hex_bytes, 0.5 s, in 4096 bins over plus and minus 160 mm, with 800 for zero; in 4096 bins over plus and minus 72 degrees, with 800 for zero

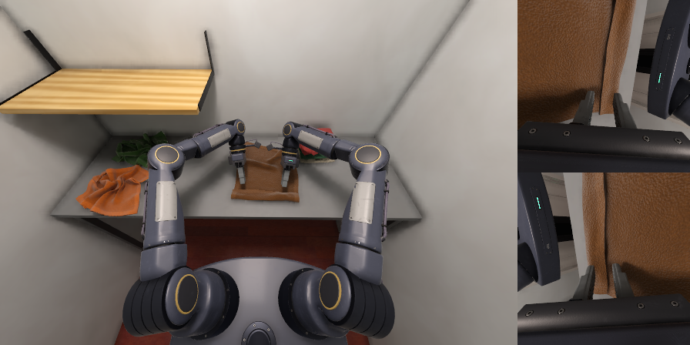R 110 623 424, -15 74 -65, 1 66 75, 26. L -70 622 440, 14 74 -66, 0 -66 -75, 28. Base. Head 0 52. Camera 1467, 0 79 61, 100 0 0

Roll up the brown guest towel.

81677275260A8037B6ACB81988B7509F180484BAC5800800800800800
